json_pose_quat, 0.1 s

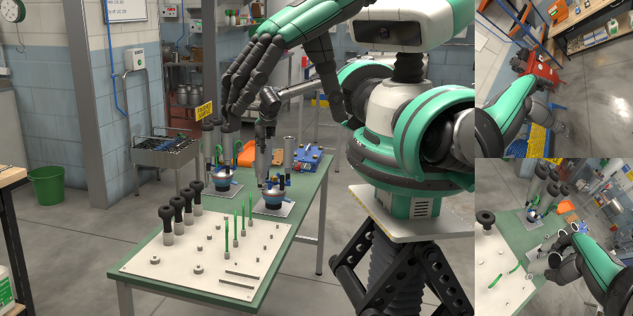R 237 -540 298, -1 2 -100, -2 -100 -2, 35, tips 15 21 124, 24 70 125, 7 72 125, -11 43 56, -22 42 51. L 382 458 669, 0 1 -100, -100 0 0, 96, tips 15 12 123, 21 -106 124, 4 -106 125, -13 -107 122, -28 -104 102. Base. Camera 486 902 780, -11 -94 -34, -99 11 -1
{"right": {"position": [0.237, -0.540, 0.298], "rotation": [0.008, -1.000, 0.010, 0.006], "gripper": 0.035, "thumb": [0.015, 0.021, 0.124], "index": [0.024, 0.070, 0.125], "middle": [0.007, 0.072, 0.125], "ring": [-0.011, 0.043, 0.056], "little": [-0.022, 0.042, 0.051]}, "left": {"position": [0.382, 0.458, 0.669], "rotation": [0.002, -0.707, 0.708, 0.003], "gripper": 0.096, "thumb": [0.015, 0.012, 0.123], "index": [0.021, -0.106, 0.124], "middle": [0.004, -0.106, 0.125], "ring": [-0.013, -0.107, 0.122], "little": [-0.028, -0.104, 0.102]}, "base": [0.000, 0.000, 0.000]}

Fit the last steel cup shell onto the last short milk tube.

{"right": {"position": [0.185, -0.578, 0.305], "rotation": [0.007, -0.989, 0.149, 0.008], "gripper": 0.021, "thumb": [0.017, 0.049, 0.116], "index": [0.022, 0.057, 0.122], "middle": [0.006, 0.057, 0.120], "ring": [-0.011, 0.043, 0.055]}}
